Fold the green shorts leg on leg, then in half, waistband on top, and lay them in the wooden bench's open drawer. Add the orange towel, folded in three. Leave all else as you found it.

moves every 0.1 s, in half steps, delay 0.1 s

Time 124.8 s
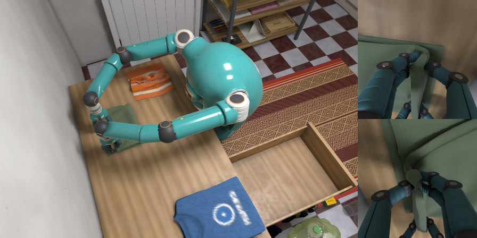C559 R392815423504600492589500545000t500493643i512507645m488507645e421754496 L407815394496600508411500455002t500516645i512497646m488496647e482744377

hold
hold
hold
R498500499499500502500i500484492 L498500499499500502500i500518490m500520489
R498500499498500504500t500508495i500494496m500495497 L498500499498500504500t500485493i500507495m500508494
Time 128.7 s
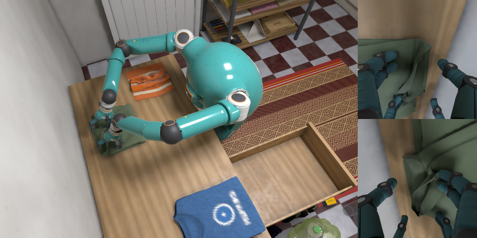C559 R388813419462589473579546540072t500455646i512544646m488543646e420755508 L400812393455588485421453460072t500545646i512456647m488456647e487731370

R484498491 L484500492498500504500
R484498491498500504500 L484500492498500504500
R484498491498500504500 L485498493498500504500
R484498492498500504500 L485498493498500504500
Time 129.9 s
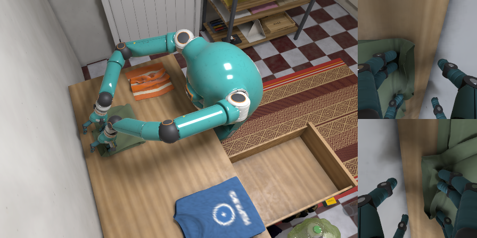C559 R379812414456585470576553538072t500455646i512544647m488543646e420756504 L391812389450585482424447461072t500545646i512456647m488456647e485734373

hold
Rm500501501
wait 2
R500498500m500501500 L500496500
R500486500i500499500 L500484500
R500468500i500499499 L501468503
R505450503i500500499 L505450504
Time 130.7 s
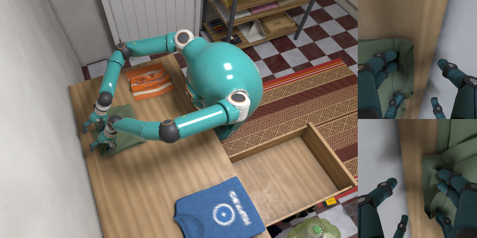C559 R379811414456585471576553538072t500455646i512544647m488544647e420755504 L391810389450584482425447462072t500545646i512456647m488456647e485733373

R512440508501500498500 L511440505502500496500
R523444522504500491500i500501500 L528446511504500491500
R535460538508502486500m500499499e497464525 L547462517505500485500
R543472546508502488500 L558474518505498485500e518460489
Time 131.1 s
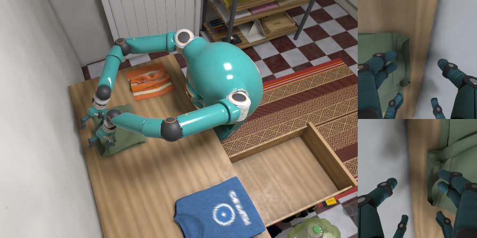C559 R382799417458586472577550539072t500455646i512544646m488545647e419749507 L395798391452586483423450461072t500545646i512456647m488456647e488726371

R546478549507500490500 L562478519504498486500
R546480549507500490500 L563480520503500488500
R545486551507500490500 L563486520502500490500
R546486549506500492500 L562484519504498491500
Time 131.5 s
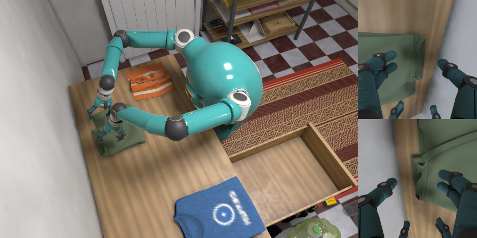C559 R392794428465591477581542541072t500455646i512544647m488543646e419744516 L408793395461591486419459459072t500545646i512456647m488456647e493718367

R546486549506502492500 L560486519504500491500
R536488541 L550490516502500492500
R525492527503500495500 L534492511501500494500
R513498515 L517496506
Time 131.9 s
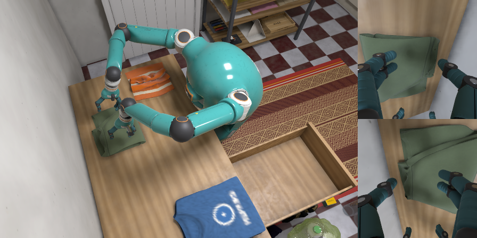C559 R402791438469593480583536542072t500455646i512544647m488543646e421741524 L421791399466593487417464458072t500545646i512456647m488456647e498713364

hold
hold
L500500500
R502500501t500504500i500496500m500496500 L502502501t500496500i500504500m500504500
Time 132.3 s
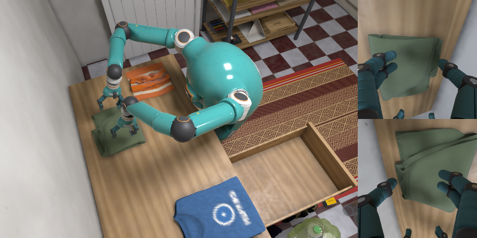C559 R403790440471594481584535542072t500455646i512544647m488543646e421740526 L424790400468594487416466458072t500545646i512456647m488456647e498712363

R507508508503500499500i500497500m500497500 L509508504502500496500t500495500i500505500m500505500
R515518516504502495500t500513499i500490500m500490500 L516518508503500495500t500498500i500502500m500502500
R523530526506504492500t500503500i500497500m500497500 L526528514504502491500t500489499i500508499m500508499
R532538535508504488500t500512498i500490499m500490499 L536536518503504488500t500496500i500503500m500503500
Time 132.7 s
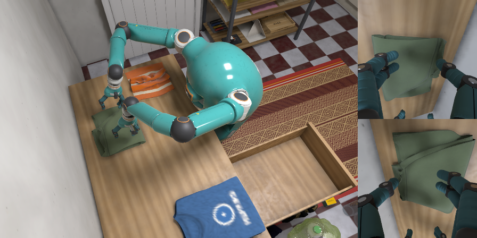C559 R405792442472595483585533542063t500460646i512540647m488540646e421741527 L426792401470595488415468458065t500542646i512460647m488460647e498712363

R536542536508504488500t500496500i500502500m500502500 L539540520504504486500t500489498i500509499m500509499
R535542538508504488500 L537540519504502486500t500504500i500498500m500498500e494514499
R533540537508504488500m500505501e504506520 L537540519504502486500e492510503
R532540535509504489500i500502500 L537538519504502486500
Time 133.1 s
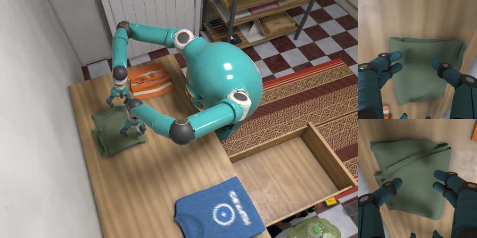C559 R413801450480597489588523541057t500463645i512537646m488536646e422744531 L434801405479597492412477459051t500534645i512466646m488466646e497716362

R527530528507502490500 L530530516503502488500i500497500
R521524521505502494500 L522524510502502492500
R510512511 L511512505502502496500
R503504503501500498500
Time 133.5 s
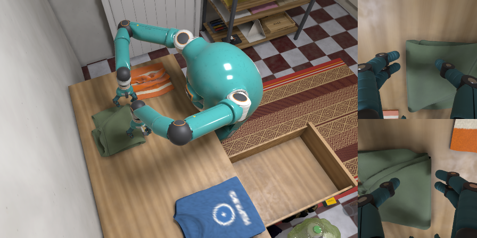C559 R419808457487599494591515540062t500460645i512539647m488539647e423745534 L441808408487599494410486460061t500540645i512461646m488462646e496718363

hold
L500500500
Rt500504500i500496500m500496500 Lt500496500i500504500m500503500
R501506498t500507500i500495500m500495500 L500506500t500493500i500505500m500505500
R501514498t500503500i500497500m500497500 L499516502t500497500i500503500m500503500
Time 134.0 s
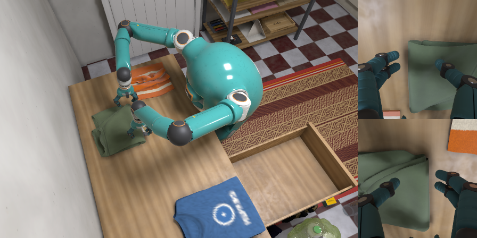C559 R420809457487599495591514540061t500461645i512538647m488538647e423745535 L441808409487599495409486460061t500539645i512462646m488462646e496719363

R501524498t500508499i500494499m500494499 L499524502t500492499i500506500m500506500
R503532497t500499500i500499500m500499500 L497530501t500501500i500501500m500500501
R504534495i500501500m500501500 L497534501m500499500
R503532497m500502500 L497532501i500498500m500498500
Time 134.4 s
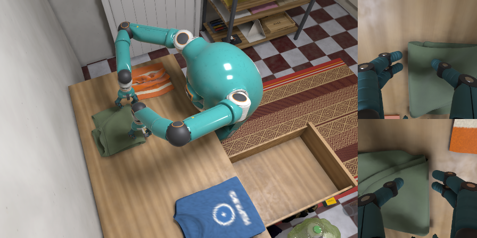C559 R420813457487599495591514540049t500467645i512533646m488533646e422748534 L441813409487599495409486460049t500532645i512467646m488467646e494721363

R503526499i500501500 L497524501
R501518498 L499518502
R501510498 L499510502
L500504500
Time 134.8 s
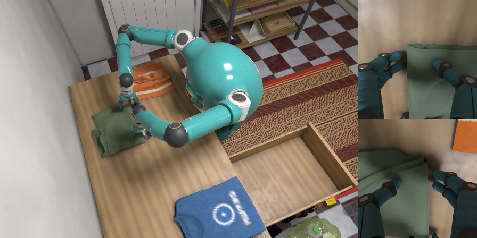C559 R421819456487599494591514540054t500464645i512535646m488535646e422751533 L440819409487599495409486460054t500536645i512465646m488465646e492725364

hold
hold
R500500500500502500500
hold
R500502500 L500502500
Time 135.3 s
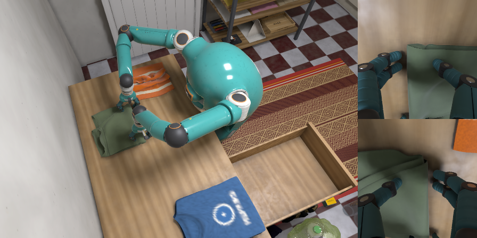C559 R421820456487599494591514539054t500464645i512535646m488535646e422752533 L440819409487599495409486460054t500536645i512465646m488465646e492725364

R500504500 L500504500
R500504500 L500504500t500501501
L500504500
hold
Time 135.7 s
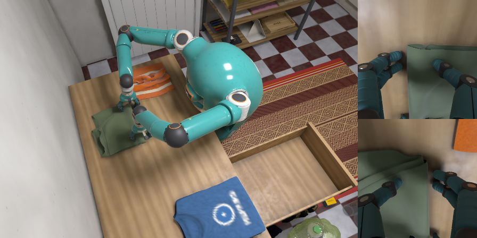C559 R421820456487599494591514539054t500464645i512535646m488535646e422752533 L440820409487599495409486460054t500536645i512465646m488465646e492725364

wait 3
R500502500
hold
R500502500 L500504500t500500499
hold
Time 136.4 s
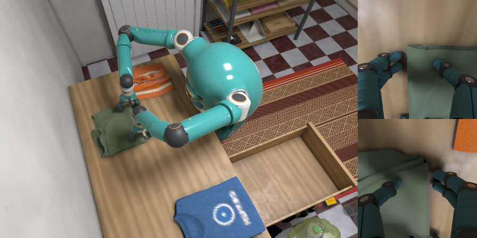C559 R421821456487599494591514539054t500464645i512535646m488535646e422752533 L440820409487599495409486460054t500536646i512465646m488465646e492726364

Li500499501
Lm500499501
hold
hold
R498502499
hold
R500502500 Li500498500
Lt500500501
hold
Rt500499501
Ri500501501m500501501
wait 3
Lm500498500
Rt500505499i500496500m500496500 Lt500496500i500503500m500504500
R498504499i500495500m500495500 L498504499t500495500i500505500m500505500
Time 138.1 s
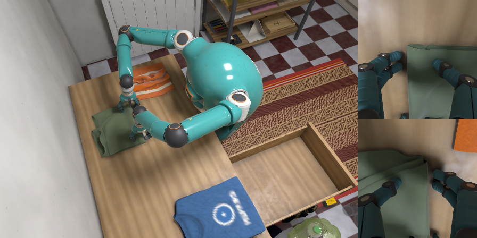C559 R421821456487599495591514539054t500464646i512534647m488534647e422752533 L440820409487599495409486460054t500536646i512465647m488465647e492726364

R494504499t500506500i500495500m500495500 L496502498t500494500
Rt500505500i500495500m500495500 L495502497t500494500i500505500m500505500
R495502497t500505500i500495500m500495500 L495502497t500494500i500505500m500505500
R495502497t500506500i500495500m500495500 L495502497t500494499i500505500m500505500
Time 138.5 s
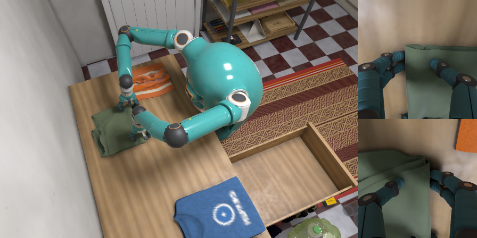C559 R420821456488599495591514539043t500469646i512529647m488529647e422752533 L440820409487599495409486460043t500530646i512470647m488470647e492726364

R495502497i500495500m500495500 L495502497t500493499i500505500m500505500
R495502497t500506500i500495500m500495500 L495502497i500505500m500505500
R495500497t500506500i500495500m500495500 L495500497t500495500i500505500m500506500
R494500499t500506500i500495500m500494500 L495500497t500495500i500505500m500506500
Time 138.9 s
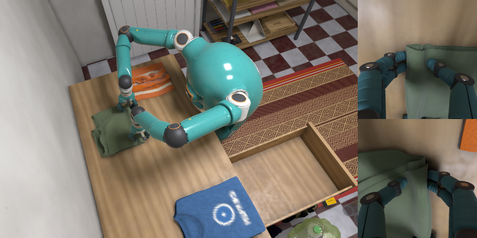C559 R419821455487599494591514539033t500474646i512524647m488524647e422752532 L438820408487599495409486460033t500525646i512475647m488475647e492726364

R494500499t500506500i500494500m500494500 L495500497t500495500i500506500m500506500
R495500497t500507500i500494500m500494500 L495500497t500494500i500506500m500506500
R495500497t500507499i500494499m500493499 L493500497t500494499i500506499m500507499
R495500497t500507499i500494499m500493499 L493500497t500493499i500507499m500507499
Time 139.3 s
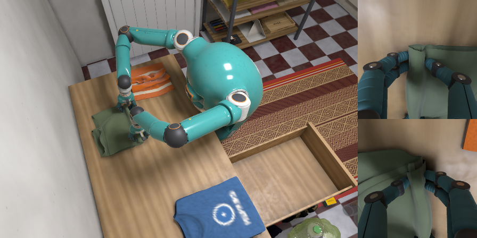C559 R418820455487599494591514539023t500479647i512519647m488520648e422752532 L437819408487599495409486460025t500521646i512479647m488479648e492726364

R493500497t500503499i500494499m500493499 L493500497t500493499m500507499
R494500499m500493499 Li500506500m500506500
Ri500494499m500493499 Lt500494500i500505500m500506500
Ri500494499m500493499 Lt500499500i500506500m500506500
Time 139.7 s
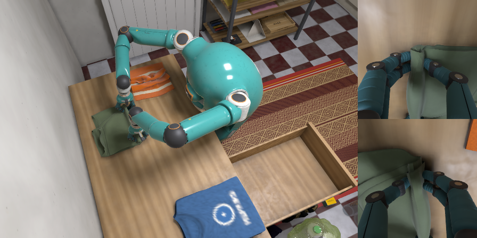C559 R417820454487599494591514539019t500480646i512516647m488516648e422752531 L436819407487599495409486460016t500517646i512484647m488485647e491727364

Ri500494499m500492499 Li500506499m500507499
Ri500494499m500492499 Lt500499499i500507499m500508499
Ri500494499m500492498 Li500507499m500508499
Ri500494499m500497498 Lm500508499
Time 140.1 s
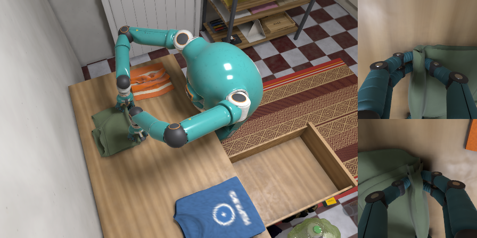C559 R417820454487599494591514539015t500480646i512513647m488512648e422752532 L437819408487599495409486460013t500519647i512488647m488489648e491727364

Ri500494499 Li500506500m500508499
Rt500502499i500494499m500498499 Li500506500m500503499
Ri500493499m500498499 Li500507499m500503498
Li500509499
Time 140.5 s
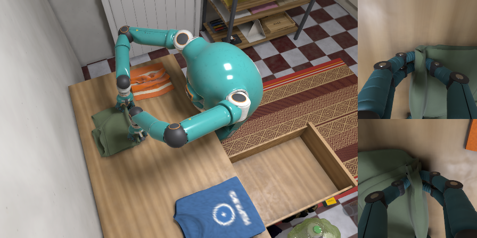C559 R417820454487599494591514539015t500479646i512510647m488513647e422752532 L437819408487599495409486460012t500520647i512491648m488491649e492727364

Ri500493499m500498499 Lt500491497i500507497m500509497
Ri500497498 Lt500481492i500514493m500516493
Rt500512496i500491496m500491497 Lt500472486i500521488m500523489
Rt500521491i500483491m500484493 Lt500471485i500522488m500523488
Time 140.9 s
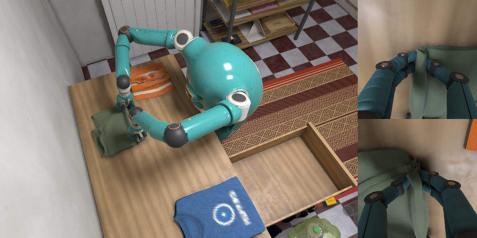C559 R417820454487599494591514539015t500479646i512509648m488513647e422752532 L437819407487599495409486460008t500519646i512494647m488493647e492727364

Rt500528486i500477488m500479490
R500502500t500526487
Ri500479489
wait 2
R500496500 L498496499
R498490499 L498488499
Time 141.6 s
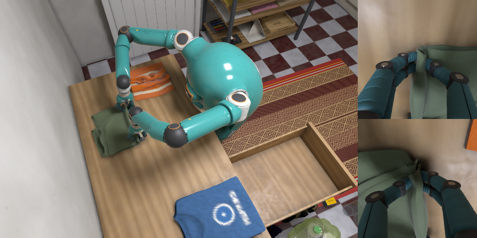C559 R417820454487599494591514539008t500484644i512507647m488510646e422752531 L436819407487599495409486460006t500518646i512495647m488494647e491727364

R496480498501500498500 L496478498501500498500
R495470497 L495472497
R495464497501500498500e499476497 L495468497502500496500
R495464497502500496500 L495468497
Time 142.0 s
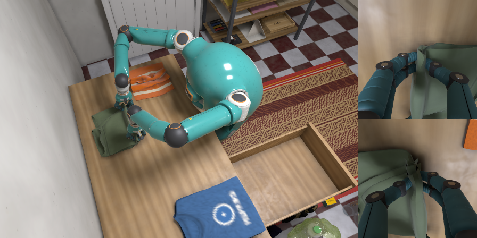C559 R416816454488599495591513539007t500484644i512507647m488509646e422750531 L436815407488599495409487460006t500518646i512495647m488495647e492725364

R495466497502500496500 L495466497501500498500
R495466497502500496500 L495466497500500496500
R495466497 L495466497500500496500
R495466497501500498500 L496468500e505480504
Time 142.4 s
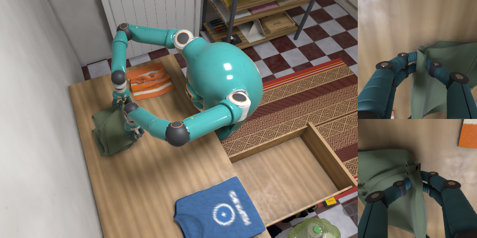C559 R415808453491599496591510539007t500484644i512507647m488509646e421746530 L435807406491599496409490460006t500518646i512495647m488495647e493722364

R495464497502500496500 L494468499501500498500
R495464497 L495466497502500496500
R495472497501500498500 L496472498
R496478498501500498500 L496478498501500498500
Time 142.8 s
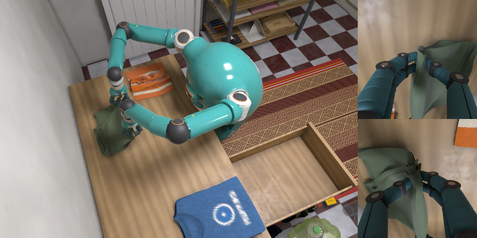C559 R414801453493600497591508540007t500484644i512507647m488509646e421743529 L434800406493600497409492460006t500518646i512495647m488495647e494719365

R500488500 L498488499
R500494500
hold
hold
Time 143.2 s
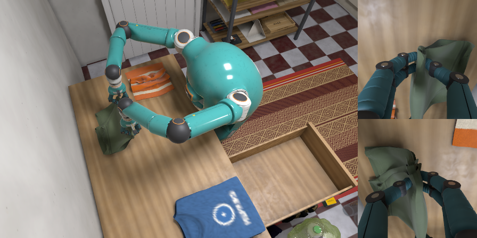C559 R413797453493600498592507540007t500484644i512507647m488509646e421742529 L433797406494600497409493460006t500518646i512495647m488495647e494718365

hold
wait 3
R495490497 L496490498
R489480495499500502500 L492478494499500502500
R486466492498498504500 L486466492498498504500
